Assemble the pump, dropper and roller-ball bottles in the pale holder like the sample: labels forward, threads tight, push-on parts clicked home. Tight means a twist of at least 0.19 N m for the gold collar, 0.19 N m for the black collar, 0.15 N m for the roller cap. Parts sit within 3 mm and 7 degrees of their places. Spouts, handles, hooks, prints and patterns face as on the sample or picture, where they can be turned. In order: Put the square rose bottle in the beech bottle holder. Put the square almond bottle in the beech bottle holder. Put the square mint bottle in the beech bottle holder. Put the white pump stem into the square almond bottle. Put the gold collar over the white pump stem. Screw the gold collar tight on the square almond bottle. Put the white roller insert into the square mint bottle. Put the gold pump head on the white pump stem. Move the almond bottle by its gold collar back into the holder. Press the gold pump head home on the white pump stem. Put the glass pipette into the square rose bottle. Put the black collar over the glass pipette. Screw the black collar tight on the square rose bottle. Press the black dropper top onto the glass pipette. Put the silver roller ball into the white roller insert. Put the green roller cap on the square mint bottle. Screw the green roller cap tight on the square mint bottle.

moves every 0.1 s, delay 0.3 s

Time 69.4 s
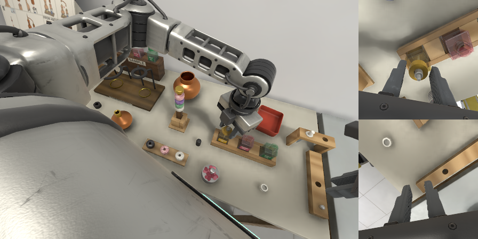C557 R590596263500600500574500567022e621543197 L541610308500600500547500412039e477543340 E537557

hold
hold
L500500500500501500500
L500500500500507500500
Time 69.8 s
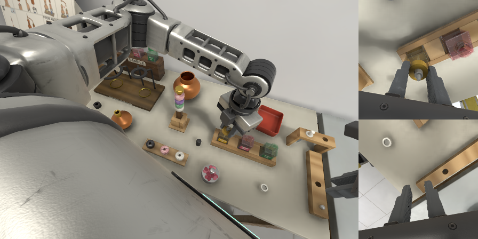C557 R590596263500600500574500567022e621543197 L541610308500600500548500412028e477543340 E537557

L500500500500514500500
L500500500500517500500
L500500500500517500500
L500500500500517500500
L500500500500519500500
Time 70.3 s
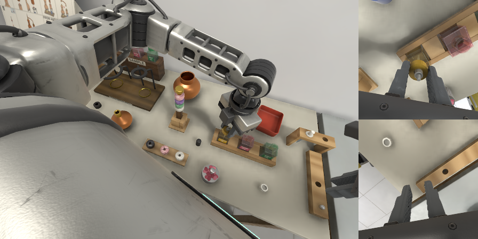C557 R590596263500600500574500567022e621543198 L541610308500600500529500404028e477543340 E537557

L500500500500531500500
L500500500501544500500
L500500500501550500500
L500500500500551500500
